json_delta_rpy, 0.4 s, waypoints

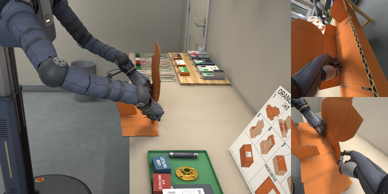R 546 -196 881, -17 28 -94, 71 70 8, 0, tips 32 78 94, 28 110 121, 5 40 64, -10 38 59, -22 38 54. L 540 111 859, 43 24 -87, -48 87 0, 0, tips 17 -57 121, 19 -71 124, 1 -58 130, -12 -54 121, -23 -56 109. Base. Camera 524 -1392 1505, 1 92 -40, 100 0 3

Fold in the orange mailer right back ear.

{"right": {"position": {"x": -38.4, "y": 35.2, "z": 4.6}, "rotation": {"roll": -10.4, "pitch": -5.9, "yaw": 0.3}, "index": {"index_x": 1.1, "index_y": -0.9, "index_z": 0.5}, "middle": {"middle_x": 0.0, "middle_y": 0.0, "middle_z": -0.1}, "ring": {"ring_x": 0.0, "ring_y": -0.1, "ring_z": -0.5}, "little": {"little_x": 0.2, "little_y": 0.0, "little_z": -0.1}}, "left": {"position": {"x": -1.3, "y": 2.5, "z": -19.9}, "rotation": {"roll": 0.9, "pitch": 2.6, "yaw": 0.6}, "thumb": {"thumb_x": 4.9, "thumb_y": -33.6, "thumb_z": -24.3}, "index": {"index_x": 1.3, "index_y": 8.0, "index_z": -1.2}, "middle": {"middle_x": 5.3, "middle_y": 24.2, "middle_z": -12.0}, "ring": {"ring_x": 0.6, "ring_y": 3.5, "ring_z": -1.3}, "little": {"little_x": -4.4, "little_y": -2.9, "little_z": 0.6}}}
